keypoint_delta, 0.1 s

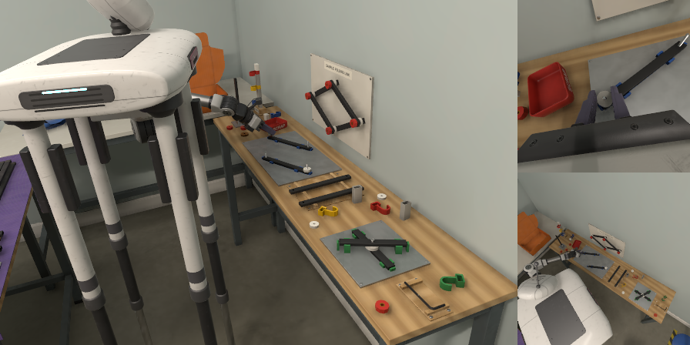R -6 679 1662, 72 65 25, 33 0 -94, 26. Base. Camera 723, -4 47 88, 100 9 0

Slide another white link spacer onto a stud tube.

R499511500508500476491500524 B500500500
